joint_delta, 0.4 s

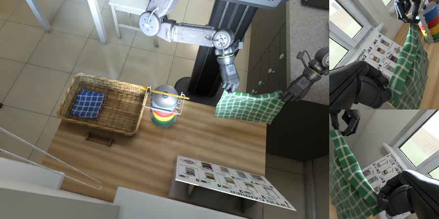R joints 17 28 -71 129 -8 -73 47, 329 27 301, 14 9 -99, 83 53 17, 0, tips 13 38 102, 19 46 104, 5 46 104, -8 36 47, -18 35 43. L joints 62 88 -117 135 -5 -27 70, 308 254 291, 7 -4 -100, -85 53 -8, 0, tips 13 -34 102, 19 -46 105, 5 -46 103, -8 -36 47, -18 -35 43. Torso joints 942. Base. Camera 839 -158 1069, -42 -6 -91, -22 97 4

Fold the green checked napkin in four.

R415526432526351528546500t501502499i500498500m500498499r500499501l500500500 L425516451505236496673500t500496499i499502499m500501500r500501500l500500500
